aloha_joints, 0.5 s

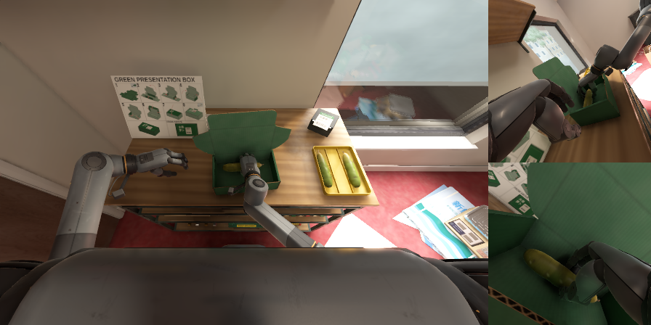R joints -3 12 -47 90 -54 -40 75, 506 -1 834, 43 7 -90, 90 9 43, 35, tips 16 21 123, 26 73 125, 6 73 125, -15 71 121. L joints -19 31 13 126 88 -74 -58, 416 241 966, 20 -38 -90, -41 81 -43, 37, tips 17 -20 123, 26 -73 124, 6 -73 125, -13 -41 67. Torso joints 750. Base. Head 0 58. Camera 119 0 1490, 53 0 -85, 0 -100 0
[-0.326, 0.534, 0.226, 2.204, 1.538, -1.291, -1.006, 0.38, 0.017, -0.020, 0.123, 0.026, -0.073, 0.124, 0.006, -0.073, 0.125, -0.013, -0.041, 0.067, -0.058, 0.211, -0.827, 1.573, -0.942, -0.697, 1.308, 0.37, 0.016, 0.021, 0.123, 0.026, 0.073, 0.125, 0.006, 0.073, 0.125, -0.015, 0.071, 0.121, 0.750, 0.000, 0.000, 0.000, 0.000, 1.014]

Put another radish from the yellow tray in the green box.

[-0.325, 0.534, 0.224, 2.205, 1.536, -1.291, -1.004, 0.38, 0.017, -0.020, 0.123, 0.026, -0.073, 0.125, 0.006, -0.072, 0.125, -0.013, -0.041, 0.066, -0.091, 0.322, -0.828, 1.909, -0.693, -0.840, 1.033, 0.49, 0.016, 0.014, 0.123, 0.026, 0.078, 0.125, 0.006, 0.079, 0.125, -0.016, 0.079, 0.121, 0.750, 0.000, 0.000, 0.000, 0.002, 1.013]
